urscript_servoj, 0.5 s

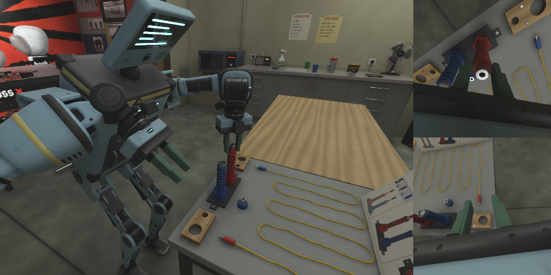R joints 118 64 -63 135 -117 83 60, 510 -246 237, 75 12 -65, 15 -99 0, 33. L joints 131 16 -88 86 99 -96 26, 526 41 155, 1 1 -100, 70 71 1, 32. Torso joints 355. Base. Camera 721 -535 497, -41 80 -45, 89 46 1
servoj([2.0536, 1.1194, -1.1045, 2.3605, -2.0494, 1.4551, 1.0521]) # right
rq_move(178) # right
servoj([2.2906, 0.2807, -1.5321, 1.4982, 1.7298, -1.6819, 0.4531]) # left
rq_move(180) # left
set_torso([0.355])
set_base([0.000, 0.000, 0.0000])

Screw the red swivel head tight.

servoj([2.0556, 1.1189, -1.1033, 2.3589, -2.0476, 1.4560, 1.0509]) # right
servoj([2.2609, 0.2764, -1.4985, 1.4967, 1.6997, -1.7112, -0.5808]) # left
rq_move(192) # left
set_torso([0.353])
